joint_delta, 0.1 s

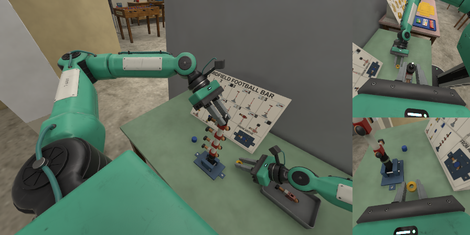R joints 93 29 -125 108 131 -5 128, 518 41 57, 7 81 -59, 100 -8 1, 27. L joints 101 68 -93 125 134 -51 133, 451 149 303, -3 -81 -59, -100 3 0, 24. Torso joints 533. Base. Camera 117 56 608, 54 48 -69, 66 -75 0

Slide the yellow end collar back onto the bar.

R580490478543522509544496 L499503501500501499498517 B500500500
